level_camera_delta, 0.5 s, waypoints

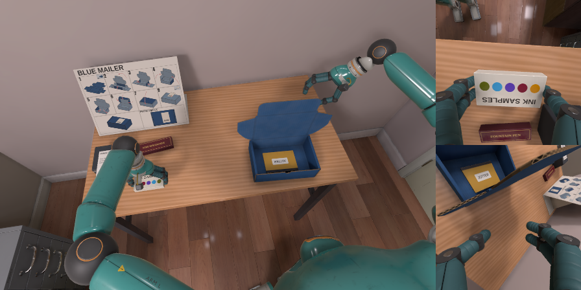R 324 657 603, -60 80 3, -75 -57 33, 59, tips 0 -39 145, 12 38 146, -12 37 146. L -291 794 333, -1 100 -2, -99 -1 -15, 103, tips 0 63 146, 12 -58 146, -12 -58 147. Base. Camera 880, -4 85 52, 100 5 0

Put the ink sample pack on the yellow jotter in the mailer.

R500500500500500500501t500500500i500500500m500500500 L685466501502493498485t500483502i500515501m500515501 B500500500
